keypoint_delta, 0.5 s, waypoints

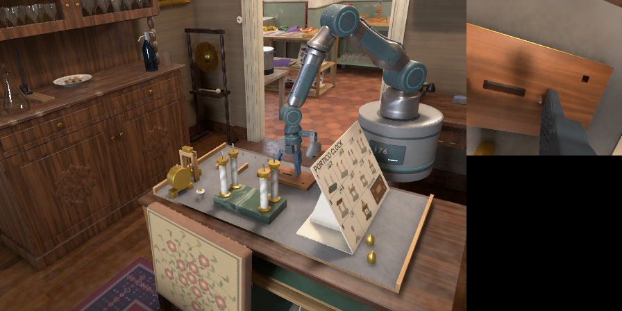R 219 742 1276, 11 99 -8, 80 -13 -58, 90. Base. Camera 796, -3 45 89, 100 6 0

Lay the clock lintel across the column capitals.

R500515500532495477468506524 B500500500
